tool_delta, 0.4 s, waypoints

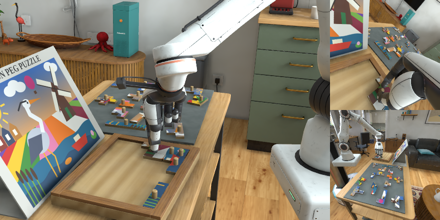R -15 484 994, -1 100 0, -15 0 99, 3, tips 22 49 177, 22 85 179, 9 61 103, -14 57 89, -31 57 80. Base. Camera 1301, 1 37 93, 100 -3 0

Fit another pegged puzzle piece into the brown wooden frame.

R500504485500500498499t500500500i500500500m500501502r500500504l501500503
